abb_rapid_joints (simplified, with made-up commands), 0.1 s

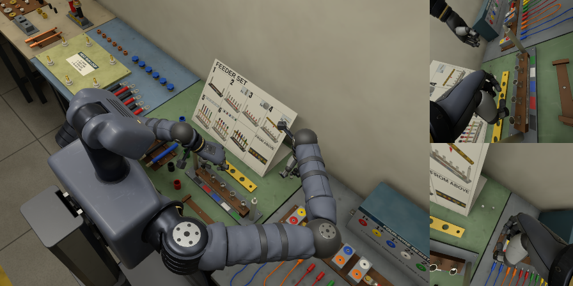R joints 80 41 -85 89 77 -85 57, 546 -196 954, -49 8 -87, 85 -14 -50, 11, tips 18 28 107, 18 66 108, 6 43 74, -10 40 66, -21 39 60. L joints 35 31 -57 128 34 -81 15, 403 25 916, 10 7 -99, -57 82 0, 9, tips 17 -30 106, 18 -64 108, 6 -43 74, -10 -40 66, -22 -39 59. Torso joints 729. Base. Camera -94 -491 2027, 42 43 -80, 72 -70 0
T_ROB_R: MoveAbsJ [80.3,41.3,-85.2,89.2,76.9,-84.6,57.5], v10, fine, tool0;
T_ROB_R: g_MoveTo 11.2;
T_ROB_R: Set_thumb [18.0,28.4,106.9];
T_ROB_R: Set_index [17.7,65.9,108.1];
T_ROB_R: Set_middle [6.1,43.4,74.2];
T_ROB_R: Set_ring [-9.6,40.3,66.4];
T_ROB_R: Set_little [-21.4,38.8,60.1];
T_ROB_L: MoveAbsJ [35.0,30.8,-56.6,128.4,34.1,-80.6,14.7], v10, fine, tool0;
T_ROB_L: g_MoveTo 9.3;
T_ROB_L: Set_thumb [17.3,-29.6,106.1];
T_ROB_L: Set_index [17.7,-64.3,108.1];
T_ROB_L: Set_middle [6.5,-43.5,74.2];
T_ROB_L: Set_ring [-9.7,-40.4,66.0];
T_ROB_L: Set_little [-21.6,-39.2,59.1];
Set_torso [728.8];
Set_base [0.0,0.0,0.0];

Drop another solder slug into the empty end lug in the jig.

T_ROB_R: MoveAbsJ [78.9,40.3,-84.5,88.7,71.2,-75.1,47.3], v200, fine, tool0;
T_ROB_R: g_MoveTo 10.9;
T_ROB_R: Set_thumb [17.5,29.0,106.1];
T_ROB_R: Set_index [17.7,66.0,108.2];
T_ROB_R: Set_middle [6.1,43.3,74.3];
T_ROB_R: Set_ring [-9.7,40.9,65.9];
T_ROB_R: Set_little [-20.4,38.8,59.8];
T_ROB_L: g_MoveTo 9.8;
T_ROB_L: Set_thumb [17.2,-29.5,106.1];
T_ROB_L: Set_index [17.7,-64.7,107.3];
T_ROB_L: Set_middle [5.7,-43.6,74.5];
T_ROB_L: Set_ring [-9.7,-40.4,66.2];
T_ROB_L: Set_little [-21.4,-39.2,59.1];
